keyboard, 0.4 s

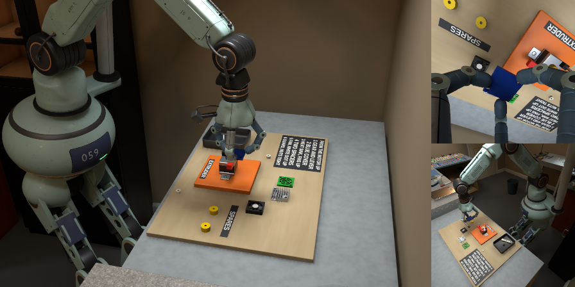R 31 579 963, 1 100 0, 26 0 97, 40, tips 0 -25 133, 26 12 133, -27 11 133. Base. Camera 717, -1 49 87, 100 3 0

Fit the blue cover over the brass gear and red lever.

> a13 r13 w76 k1 x15
